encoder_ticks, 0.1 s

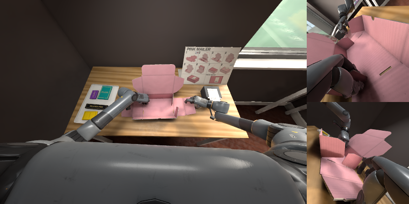R joints 25 56 -79 61 11 50 37, 495 -259 826, 21 47 -86, 42 75 51, 33, tips 16 12 110, 27 80 112, 6 44 75, -13 40 67. L joints 10 28 -37 93 52 -51 -56, 495 90 820, 20 1 -98, -17 98 -2, 0, tips 18 -39 123, 24 -53 124, 6 -52 123, -13 -50 120. Torso joints 805. Base. Head 3 61. Camera 110 2 1542, 48 2 -88, 4 -100 0
2336,2685,1155,2741,2173,2617,2472,33,16,12,110,27,80,112,6,44,75,-13,40,67,2165,2365,1626,3107,2637,1468,1412,0,18,-39,123,24,-53,124,6,-52,123,-13,-50,120,805,0,0,2048,2077,2746

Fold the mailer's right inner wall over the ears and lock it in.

2337,2719,1161,2819,2182,2578,2471,32,17,13,111,27,80,112,6,44,75,-13,40,67,2172,2356,1617,3067,2646,1478,1392,0,21,-68,109,23,-36,116,6,-47,120,-13,-47,119,804,0,0,2048,2077,2745
